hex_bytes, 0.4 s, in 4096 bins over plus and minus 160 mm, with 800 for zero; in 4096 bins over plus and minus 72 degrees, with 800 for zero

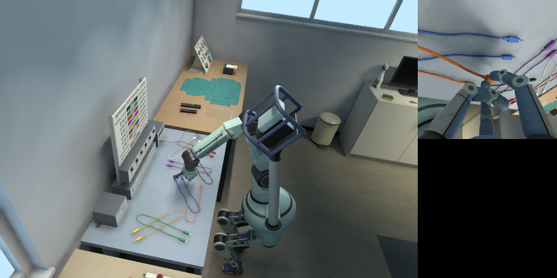R 3 1172 1128, 2 94 35, -5 -35 94, 18, tips 0 27 105, 14 5 145, -9 1 143. Base. Camera 1236, 6 61 79, 100 -10 0

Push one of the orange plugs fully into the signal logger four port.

81C8137E180A8047D8FB5800800800800800800800800800800800800
